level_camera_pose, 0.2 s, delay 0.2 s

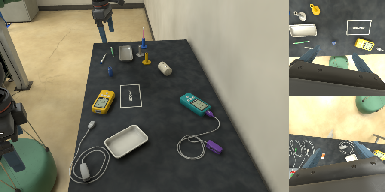R -294 428 325, 0 100 1, -42 -1 91, 102. L -164 436 960, 12 99 -2, -16 0 -99, 104. Camera 1520, 0 64 77, 100 0 0
R426607331500600501458499591102 L459609490512599498484500401104

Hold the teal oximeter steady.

R419610327500600500448500586102 L472615484518598495472500404101
